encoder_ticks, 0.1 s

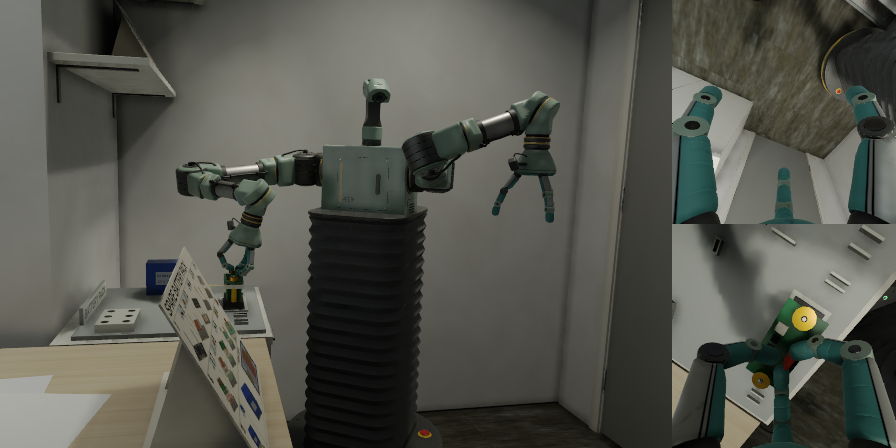R joints 81 54 -95 135 -153 126 93, 363 -290 107, 7 -28 -96, -55 79 -27, 17, tips 0 -14 129, 16 6 131, -16 6 131. L joints 98 1 66 107 18 143 101, 330 501 333, 0 0 -100, 0 -100 0, 142, tips 0 82 147, 71 -41 147, -71 -41 147. Torso joints 328. Base. Camera 1740 537 470, -93 -35 -13, -36 93 3
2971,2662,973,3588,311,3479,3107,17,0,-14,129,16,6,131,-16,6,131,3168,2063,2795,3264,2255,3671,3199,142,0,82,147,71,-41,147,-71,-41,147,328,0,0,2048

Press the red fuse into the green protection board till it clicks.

2969,2658,972,3587,309,3480,3111,2,0,-14,129,9,5,127,-9,5,127,3168,2063,2795,3264,2255,3671,3199,142,0,82,147,71,-41,147,-71,-41,147,328,0,0,2048
